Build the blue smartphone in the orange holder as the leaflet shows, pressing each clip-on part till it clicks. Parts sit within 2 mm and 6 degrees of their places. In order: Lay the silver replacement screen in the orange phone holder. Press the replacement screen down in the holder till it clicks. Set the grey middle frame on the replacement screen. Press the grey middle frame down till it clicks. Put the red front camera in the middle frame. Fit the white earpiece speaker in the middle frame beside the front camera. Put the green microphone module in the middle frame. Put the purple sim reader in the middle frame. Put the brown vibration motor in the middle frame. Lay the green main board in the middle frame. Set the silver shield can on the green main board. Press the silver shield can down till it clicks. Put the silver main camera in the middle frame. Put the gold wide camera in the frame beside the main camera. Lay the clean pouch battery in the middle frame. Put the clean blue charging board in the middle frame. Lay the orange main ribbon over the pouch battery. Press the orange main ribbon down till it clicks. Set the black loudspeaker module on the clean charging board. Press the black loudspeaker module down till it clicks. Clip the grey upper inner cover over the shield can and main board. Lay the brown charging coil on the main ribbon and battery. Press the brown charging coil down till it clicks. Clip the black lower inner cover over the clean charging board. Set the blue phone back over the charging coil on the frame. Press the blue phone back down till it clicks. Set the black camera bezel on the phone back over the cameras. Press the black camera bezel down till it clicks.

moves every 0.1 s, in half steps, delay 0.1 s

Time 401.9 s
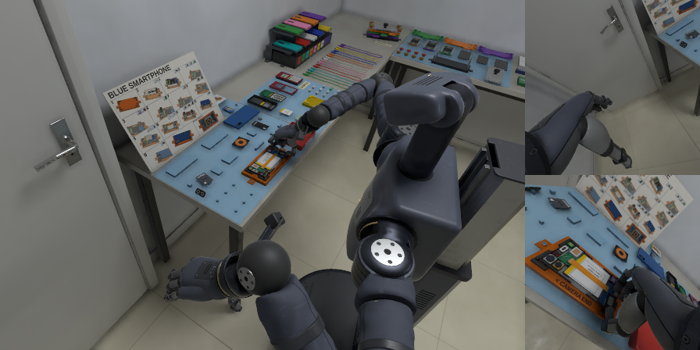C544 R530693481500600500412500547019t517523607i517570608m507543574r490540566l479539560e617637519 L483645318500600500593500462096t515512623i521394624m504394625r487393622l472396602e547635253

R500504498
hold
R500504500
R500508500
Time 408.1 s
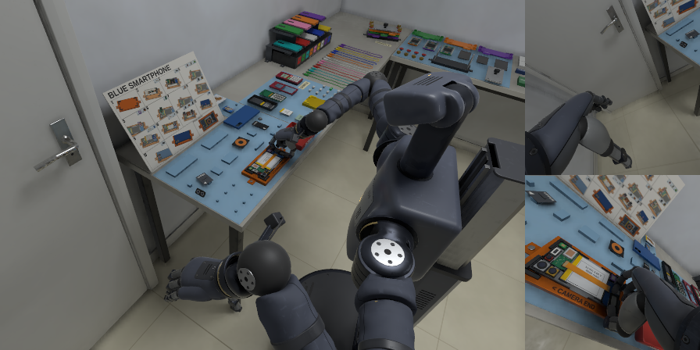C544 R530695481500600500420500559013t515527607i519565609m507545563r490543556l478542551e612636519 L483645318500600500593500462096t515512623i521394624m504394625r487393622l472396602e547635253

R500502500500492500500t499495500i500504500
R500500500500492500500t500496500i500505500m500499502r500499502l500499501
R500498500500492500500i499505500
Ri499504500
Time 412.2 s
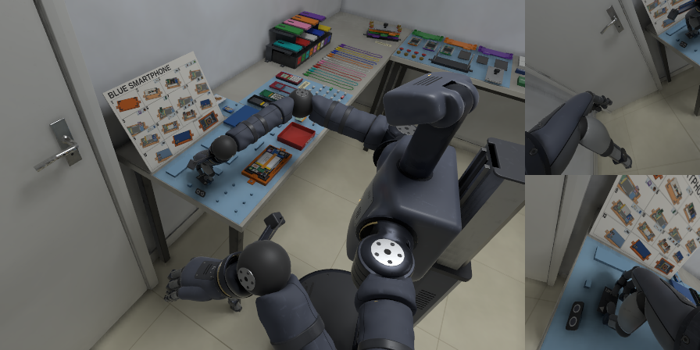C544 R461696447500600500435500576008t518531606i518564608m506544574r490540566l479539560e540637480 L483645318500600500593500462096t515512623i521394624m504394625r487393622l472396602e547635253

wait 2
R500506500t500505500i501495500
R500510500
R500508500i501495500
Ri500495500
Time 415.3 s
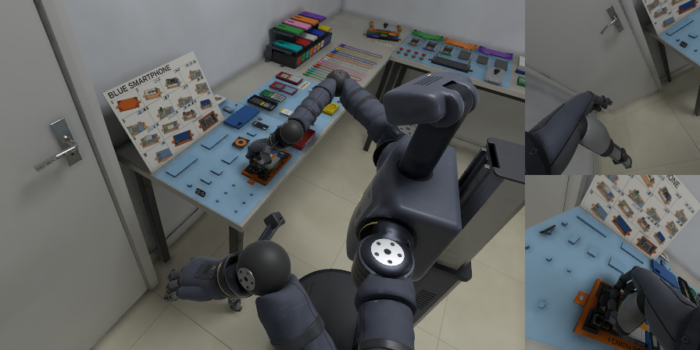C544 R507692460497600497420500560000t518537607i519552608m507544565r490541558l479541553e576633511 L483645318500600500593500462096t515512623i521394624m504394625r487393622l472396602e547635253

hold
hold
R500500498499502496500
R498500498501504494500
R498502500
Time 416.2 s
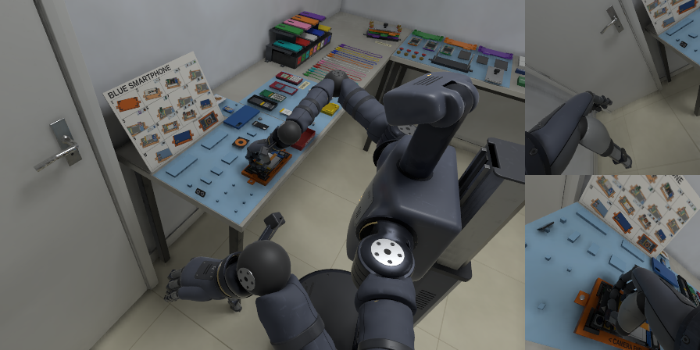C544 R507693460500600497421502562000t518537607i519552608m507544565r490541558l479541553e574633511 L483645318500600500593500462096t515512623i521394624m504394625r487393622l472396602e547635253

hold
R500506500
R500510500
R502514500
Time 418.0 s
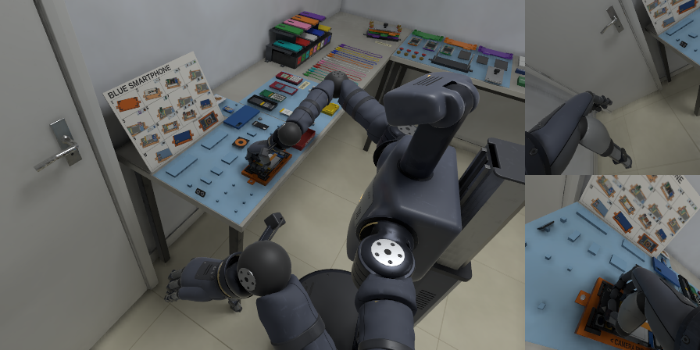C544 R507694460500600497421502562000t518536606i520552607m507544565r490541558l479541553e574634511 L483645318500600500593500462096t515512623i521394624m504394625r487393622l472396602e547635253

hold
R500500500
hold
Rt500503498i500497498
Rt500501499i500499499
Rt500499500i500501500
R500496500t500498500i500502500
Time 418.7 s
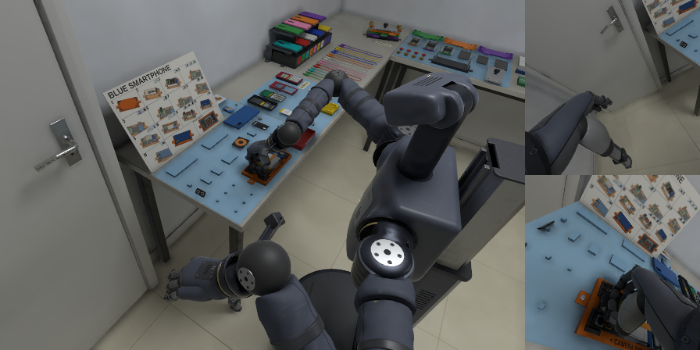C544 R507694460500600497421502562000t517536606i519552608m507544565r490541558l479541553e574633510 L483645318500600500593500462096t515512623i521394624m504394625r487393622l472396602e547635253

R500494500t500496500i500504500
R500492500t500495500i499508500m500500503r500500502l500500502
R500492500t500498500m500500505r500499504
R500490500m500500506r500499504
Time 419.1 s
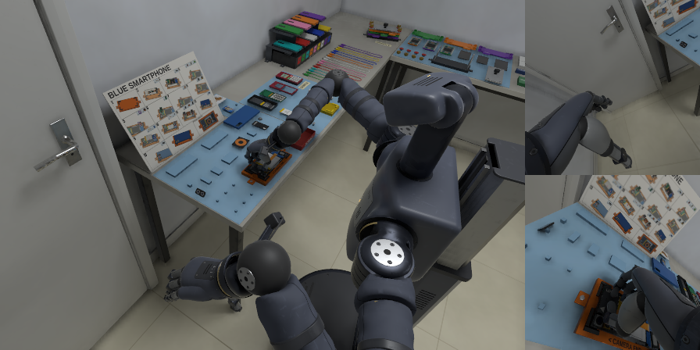C544 R507693460500600497421502562004t517532606i519558607m507544567r490541559l478541554e574633510 L483645318500600500593500462096t515512623i521394624m504394625r487393622l472396602e547635253

R500488500t500501500m500500505r500499505l500500502
R500490500m500500504
Rl500500502
Rr500500501
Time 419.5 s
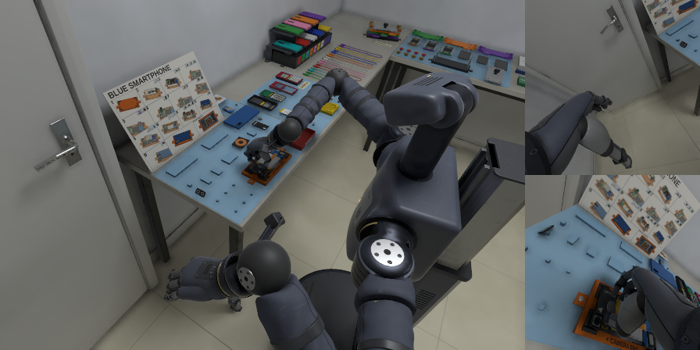C544 R507690460500600497421502562005t517533606i518561608m507543573r490540565l478541556e574632510 L483645318500600500593500462096t515512623i521394624m504394625r487393622l472396602e547635253

Rr500500501
Rl500499501
hold
R500500502t500496500i499505500
R496498515500498500500t499487500i498513500l501500501
R489498532500496500500t498483503i497518502
R479498558502492500500t498486503l501500501
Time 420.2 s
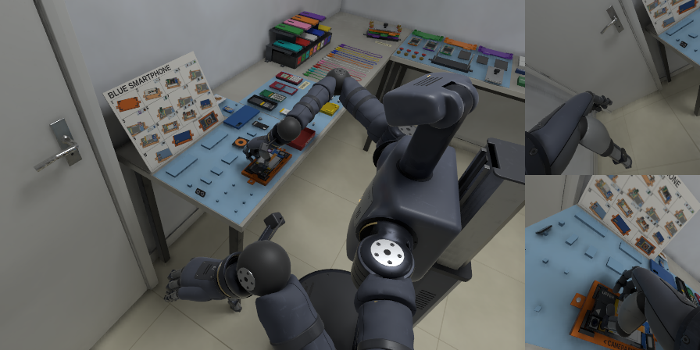C544 R506690462500600497421502561017t517524607i517570608m507544574r490540566l478540559e575632511 L483645318500600500593500462096t515512623i521394624m504394625r487393622l472396602e547635253

R468500582502488502500l500499501
R461500601502484502500
R460502611502482500500t500499500e543502514
R462508607502484502500e532502509
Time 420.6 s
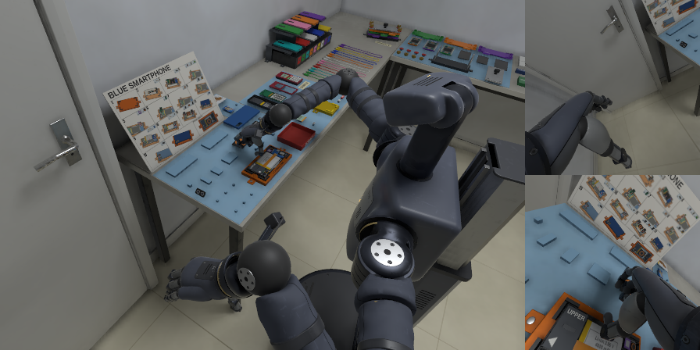C544 R498690481501600499415501553033t515514609i515580610m507544574r490540566l478539560e584633515 L483645318500600500593500462096t515512623i521394624m504394625r487393622l472396602e547635253

R466514592502486502500
R474520567500490502500
R484524541500494502500
R493520519
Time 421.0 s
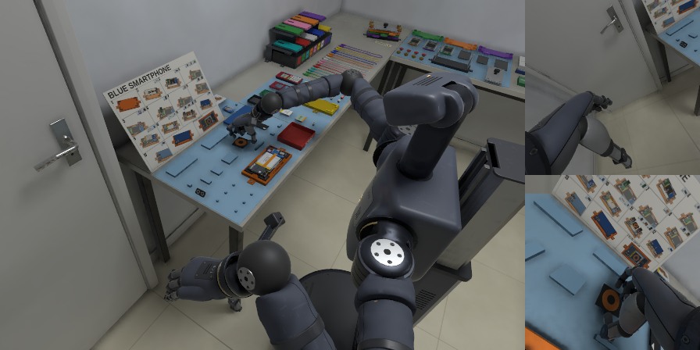C544 R491694498500600499410500544033t515514609i515580610m507544574r490540566l478539560e589635516 L483645319500600500593500462096t515512623i521394624m504394625r487393622l472396602e547635253

R499512506
R500506498
R500504498
hold
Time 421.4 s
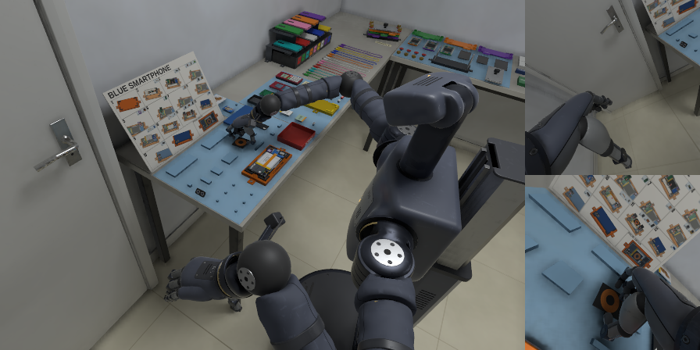C544 R491696500500600500410500544033t515514609i515580610m507544574r490540566l478539560e589636516 L483645318500600500593500462096t515512623i521394624m504394625r487393622l472396602e547635253

hold
hold
R500504500
R500508500
R500508500
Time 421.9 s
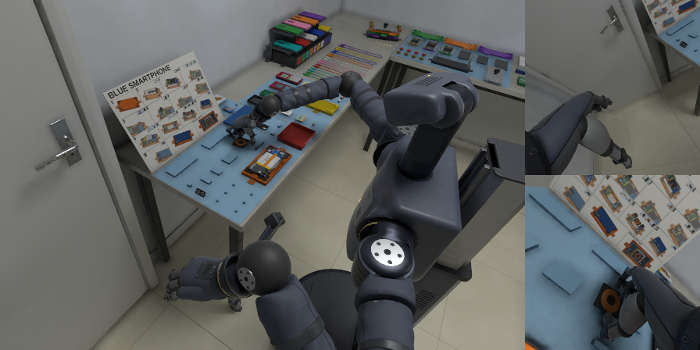C544 R491697500500600500410500544033t515514609i515580610m507544574r490540566l478539560e589636516 L483645318500600500593500462096t515512623i521394624m504394625r487393622l472396602e547635253

R500506500
hold
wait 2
Rt501504497i501495498
hold
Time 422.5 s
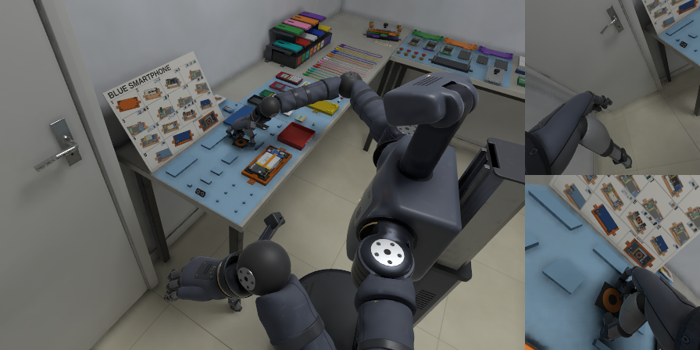C544 R491698500500600500410500544033t515514609i515580610m507544574r490540566l478539560e589637516 L483645318500600500593500462096t515512623i521394624m504394625r487393622l472396602e547635253

Rt501504498
Rt500501499i501497499
Rt500503500i501495499m500500499r500501499l501500499
Rm500500497r500500497l501500497
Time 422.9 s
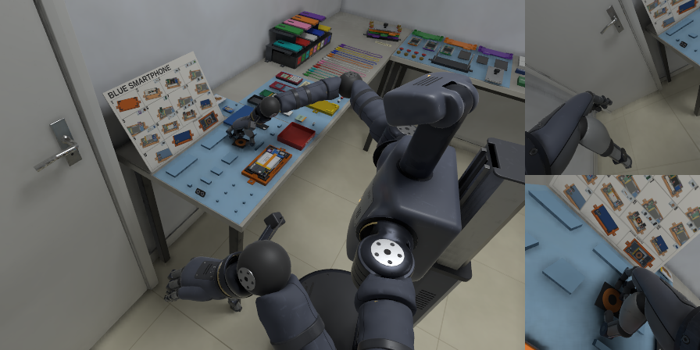C544 R491698500500600500410500544028t517517607i516576608m507544574r490540566l478539560e589637516 L483645318500600500593500462096t515512623i521394624m504394625r487393622l472396602e547635253

Ri500495499
Rm500500497r500500497l501500497
Rm500500497r500500497l500500498
hold
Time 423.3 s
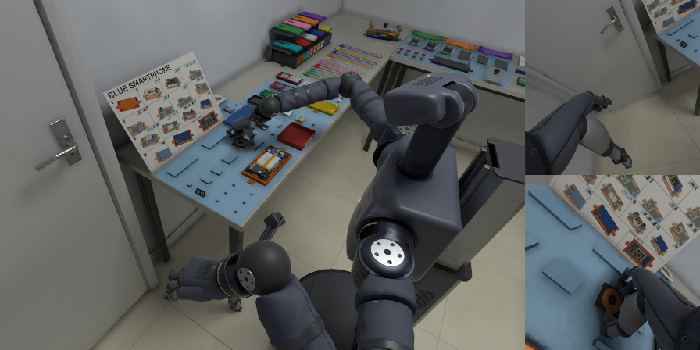C544 R491698500500600500410500544028t517517607i516576608m507544571r490540563l479539557e589637516 L483645318500600500593500462096t515512623i521394624m504394625r487393622l472396602e547635253

Rm500500497r500501497l500501498
hold
R500500500m500500497l500501498
R500498500
R500492500m500501499r500501499
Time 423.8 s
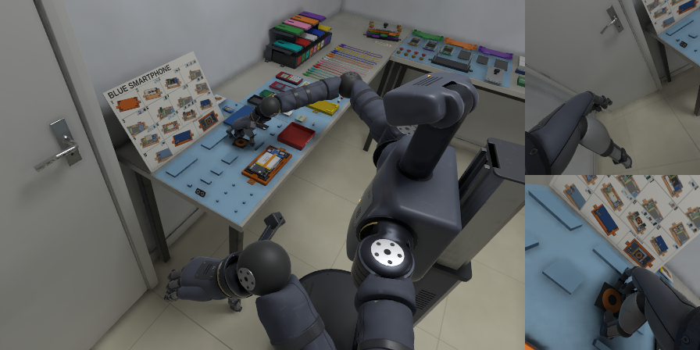C544 R491698500500600500410500544028t517517607i516576608m507544566r490541559l478540553e589637516 L483645318500600500593500462096t515512623i521394624m504394625r487393622l472396602e547635253

R500482500
R505474495
R514468484
R529470467498504500500
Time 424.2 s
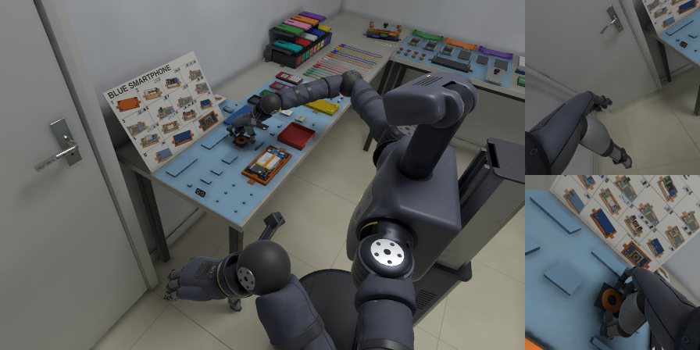C544 R492694499500600500410500544029t517517608i516576608m507545566r490542559l478540553e589636516 L483645319500600500593500462096t515512623i521394624m504394625r487393622l472396602e547635253

R549480448498506500500e523488505
R564490431498508500500e527492506
R575496422496510501500e525496504
R575502420496510501500e514500502
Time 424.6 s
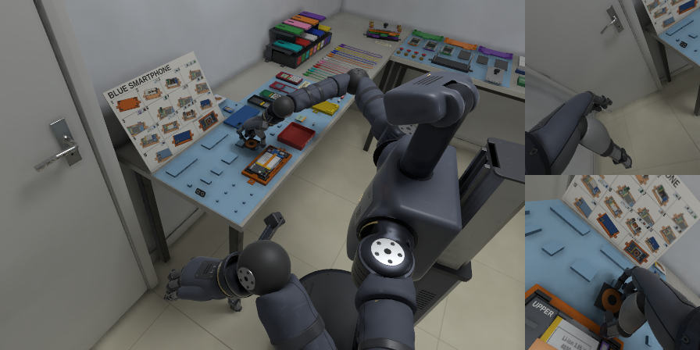C544 R503690486499600498413500549029t517517608i516576608m507545566r490542559l478540553e594634517 L483645318500600500593500462096t515512623i521394624m504394625r487393622l472396602e548635252

R568506427498508500500e506502501
R554510441498506500500e500504500
R538512460498504500500e498504500
R519510477
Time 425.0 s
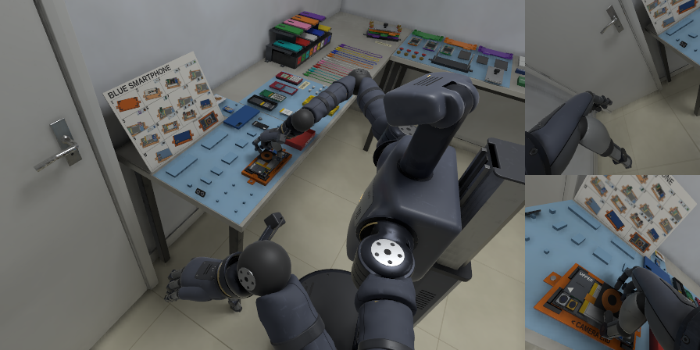C544 R517691472497600497416499553029t517517608i516576608m507545566r490542559l478540553e596634518 L483645318500600500593500462096t515512623i521394624m504394625r487393622l472396602e547635253

R507508491
R502506498
R500502500
hold
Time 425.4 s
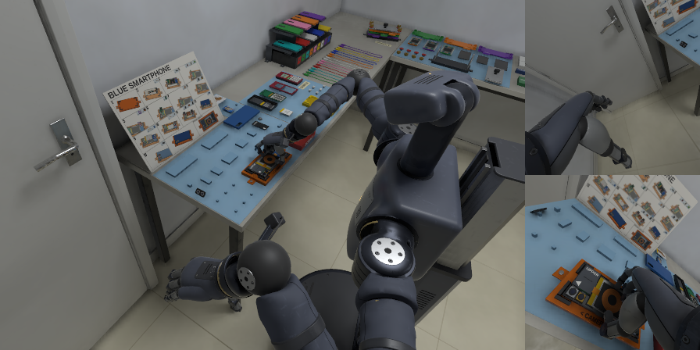C544 R518693470497600497416500554029t517517608i516576608m507545566r490542559l478540553e596635518 L483645318500600500593500462096t515512623i521394624m504394625r487393622l472396602e548634252

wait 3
R500500502496502501500t499504499
R500502502492502501500
hold
R500504500
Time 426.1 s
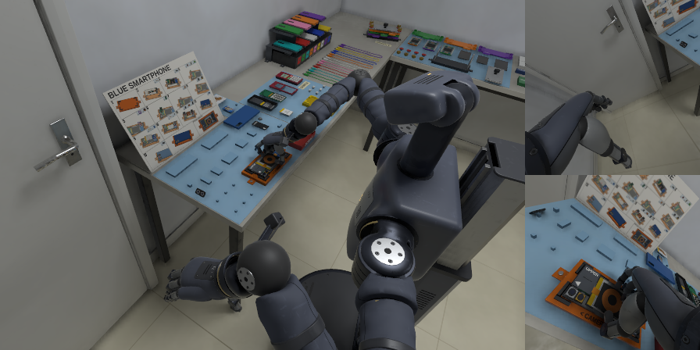C544 R518693470497600494416501554029t516517608i516576608m507545566r490542559l478540553e597635518 L483645318500600500593500462096t515512623i521394624m504394625r487393622l472396602e548634252

hold
R500504500
hold
R500502500
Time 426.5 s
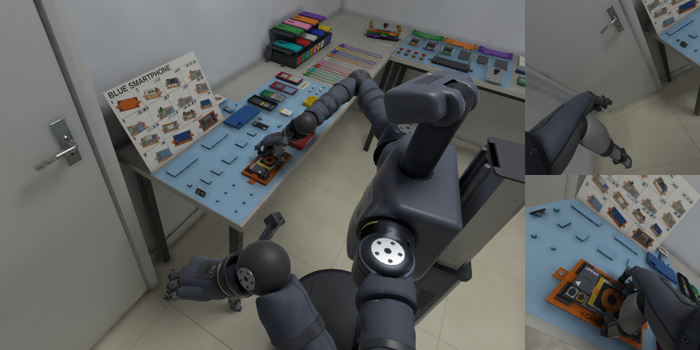C544 R518694470497600493416501554029t516517608i516576608m507545566r490542559l478540553e597636518 L483645318500600500593500462096t515512623i521394624m504394625r487393622l472396602e548634252

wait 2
Rt500502499i500498499
R500500500t500501500i500499500
R502498500t500498500i500502500
R500494500t500497501i500503500
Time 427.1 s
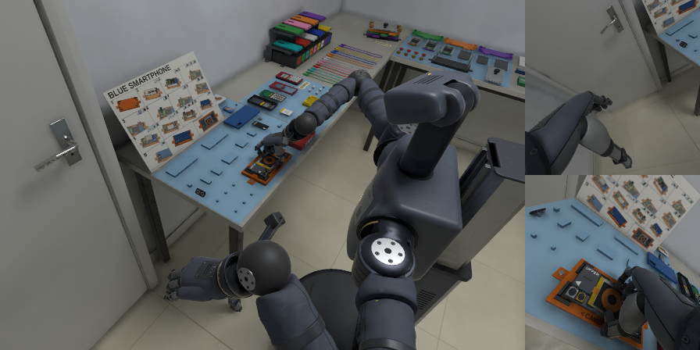C544 R518694470497600493416501554029t516517608i516576608m507545566r490542559l478540553e597636518 L483645318500600500593500462096t515512623i521394624m504394625r487393622l472396602e548634252

R500492500
R500492500i500502501m500499503r500500502l500500502
R500494500t500500499m500499505r500498503l500499504
R500494500t500501499m500500506r500497504
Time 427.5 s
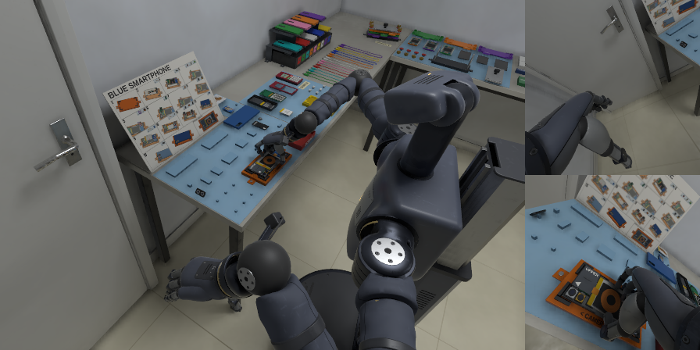C544 R518693470497600493416501554033t516514608i516579608m507544566r490542559l478540553e597635518 L483645318500600500593500462096t515512623i521394624m504394625r487393622l472396602e548634252

Rm500500505r500498503l501499504
Ri500499499r500500502
Rm500500502r500500502
Rr500500502l500500501
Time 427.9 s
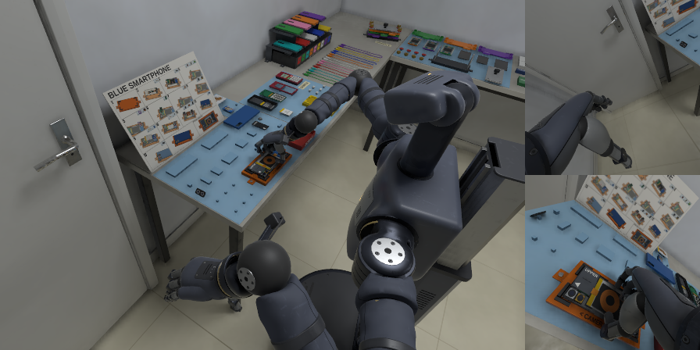C544 R518692470497600493416501554031t516515607i516579608m507544574r490539564l479539559e597635518 L483645318500600500593500462096t515512623i521394624m504394625r487393622l472396602e548634252

Rt500503499i500496499r500501502l500500501
R500502500504502497500t501505499i501495500
R500504500508502497500i501495500
R500504500510502497500i500499500
R500506500508504497500t501508498i501493497m500500499r500500499l500500499
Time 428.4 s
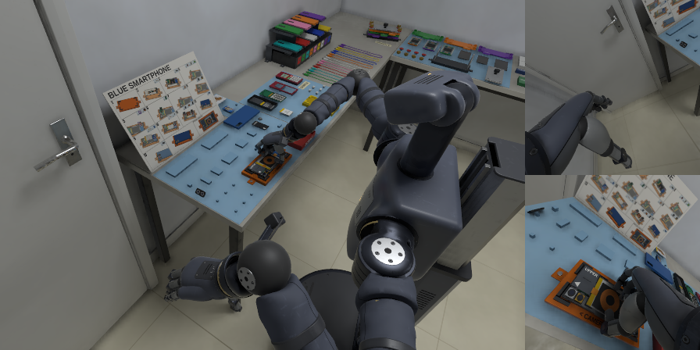C544 R519692470499600497417501555024t516519607i517573608m507544574r490540566l479539560e595635518 L483645318500600500593500462096t515512623i521394624m504394625r487393622l472396602e548634252

R500506500t500502500i500498500m499500500r499500500l501500500
R500506500502500498500t500504499i501494499l500500499
R502508500t501512497i502487496m500500497r500501498l500500498
R502510500t500499501i499502501m500500501r500500501l500500501
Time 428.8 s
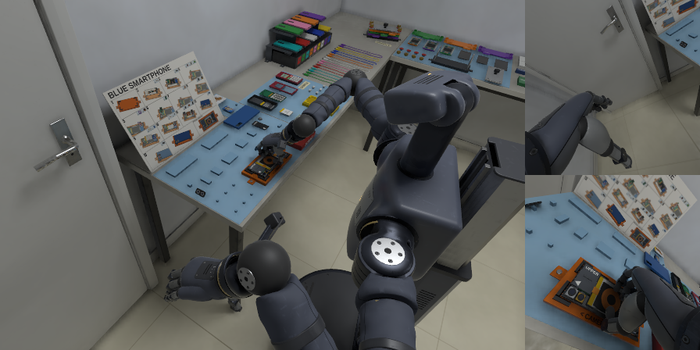C544 R519694471500600500417500556017t517524606i517568607m506544574r490540565l479539559e593635517 L483645318500600500593500462096t515512623i521394624m504394625r487393622l472396602e548634252

R500510500i499506502l500500501
R500514502t500491502i498510503m500500502
R502520502t500492502i499508502
R502524502t500491503i498508503
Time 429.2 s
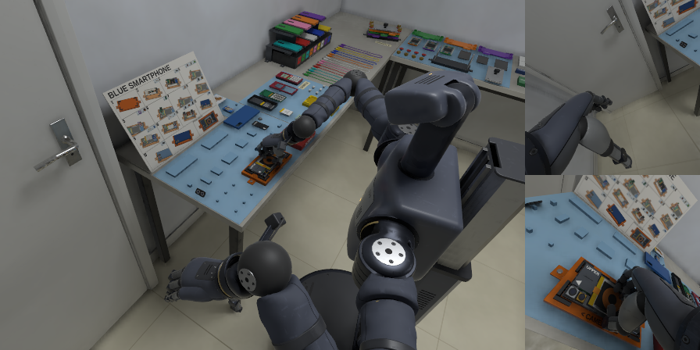C544 R518694470499600500417499556014t517527604i518567605m506544574r490540566l478539560e593635517 L483645318500600500593500462096t515512623i521394624m504394625r487393622l472396602e548634252

R502528502t500491503i498508504
R504530499t500491503i498508504
R504532501t501491503i498508504
R504532501t501490504i498508505
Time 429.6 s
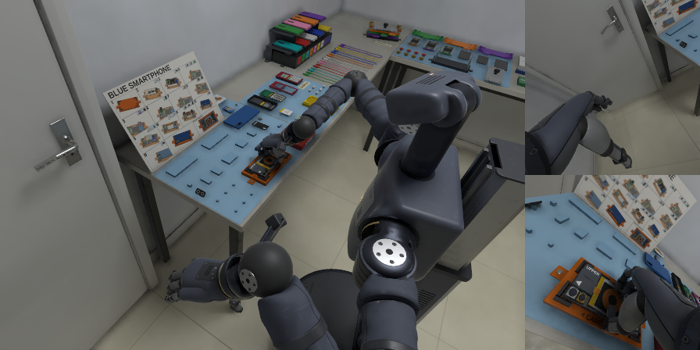C544 R518694470499600500417499556016t516526605i517570606m506544574r490540566l478539560e592636517 L483645318500600500593500462096t515512623i521394624m504394625r487393622l472396602e548634252

Rt501495502i499502502
R504530501t501500501i500497501m500500498r500501498l501500498
R504522501t502504500i501494500m500500497r500500497
R506508501i501493500m500500497l501501497
R506498499i500496501m500500497r500500497
R502488500t501501501i500501501m500500497r500500497l501500498e500486498
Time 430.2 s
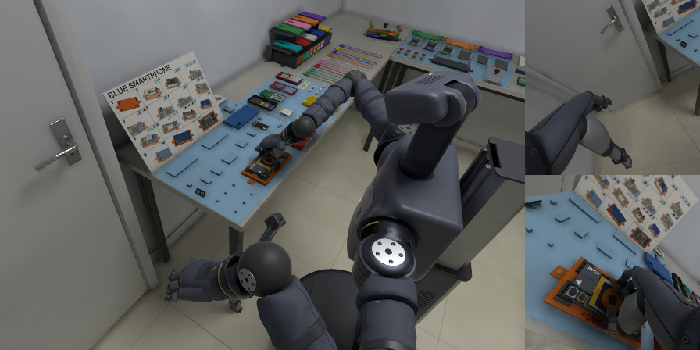C544 R518695470500600500417500556013t517527604i518566605m506544571r490540564l479539557e593636517 L483645318500600500593500462096t515512623i521394624m504394625r487393622l472396602e548634252

R500482500t500498501m500500497r500500497l500500498
R500482500t499493502i499507502m500500505r500500502l500500502
R500488500t499494501r500499503l500500502
Rm500500505
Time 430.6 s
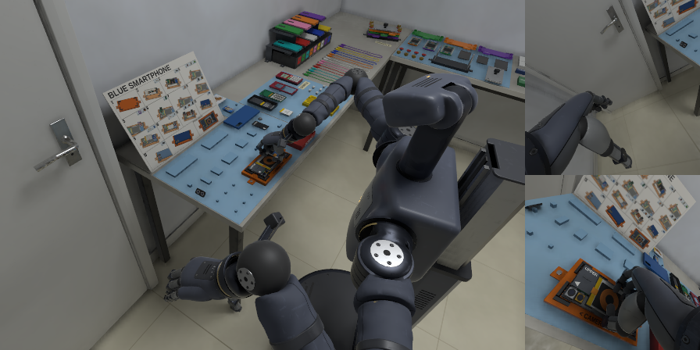C544 R519692470500600500417500556015t517526606i518568607m506544569r490540562l479540555e593634517 L483645318500600500593500462096t515512623i521394624m504394625r487393622l472396602e547636253

Rr500500502l500500502
R500500500 L500500500
hold
Rr500501501l500499501
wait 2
R500500502t500501500i500499500
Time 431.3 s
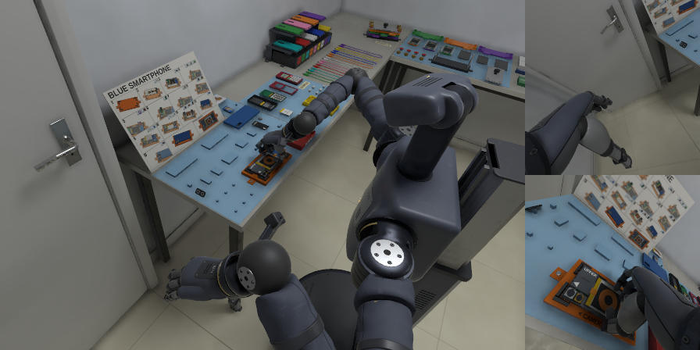C544 R519691470500600500417500556020t517522606i517572608m506544574r490540566l478539560e593633517 L483645319500600500593500462096t515512623i521394624m504394625r487393622l472396602e547636253

R498498514t501505500i501495500
R495498533
R492498564i500495500
R488498593500502500500i500496500
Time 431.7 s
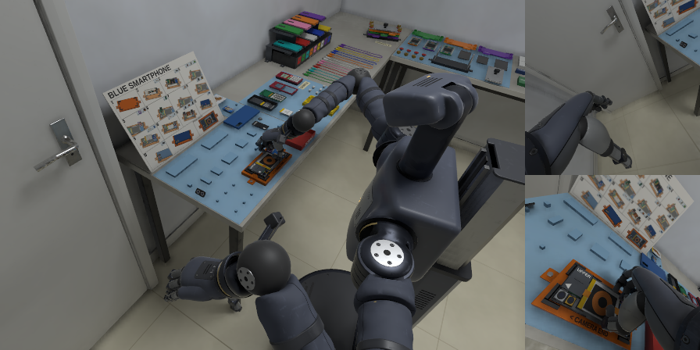C544 R518691476501600500417501556014t517527606i518567608m506544574r490540566l478539560e596634518 L483645318500600500593500462096t515512623i521394624m504394625r487393622l472396602e547636253

R486500618t500501500
R482500634t500502500i500498500
R481500642500502502500t500501500e540502500
R483500640t500504498i501494497m500500499r500500499l501500499e528498500
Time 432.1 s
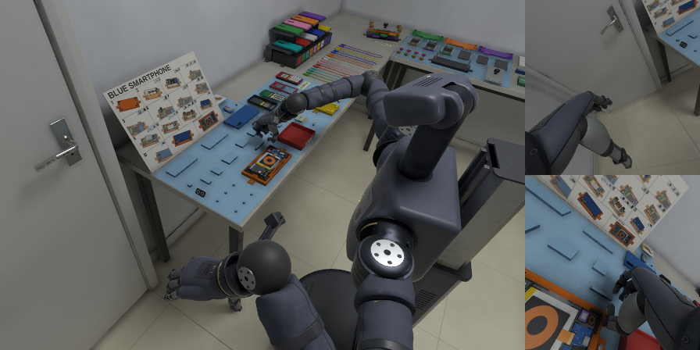C544 R514691502501600499418501557010t518529606i518564608m506544574r490540566l478539560e608636519 L483645319500600500593500462096t515512623i521394624m504394625r487393622l472396602e547636253

R485504626502502502500t500502500i500499500m499500500r500499500l501500500
R488512605t500504499i501496499m500500499r500500499l500500499
R491518574t500500501i500502501m500500501r500500501l500500501
R493522544
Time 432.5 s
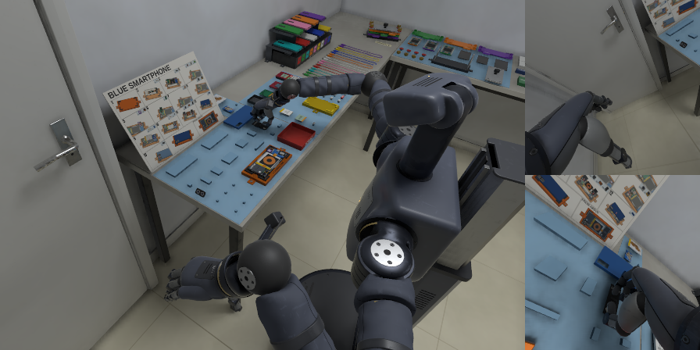C544 R511692528500600500419500558005t518532606i518561607m506543573r490540566l479539559e611636519 L483645319500600500593500462096t515512623i521394624m504394625r487393622l472396602e547636253

R497518519t500498501
R499512504
R500508500
hold
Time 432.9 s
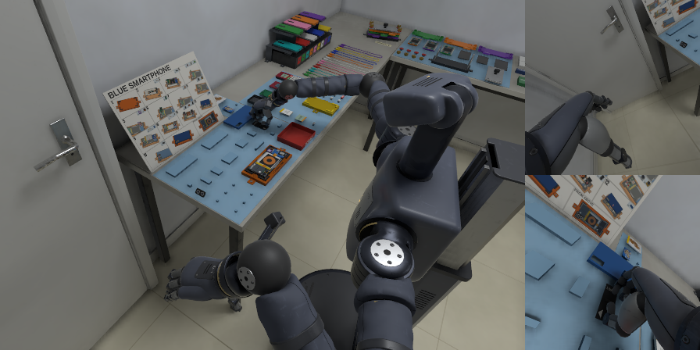C544 R510696532500600500419500558008t518531607i518563607m506543575r490540567l479539560e610637519 L483645319500600500593500462096t515512623i521394624m504394625r487393622l472396602e547636253

R500502500
hold
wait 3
R500506500t500505500i500495501
R500510500500502498500
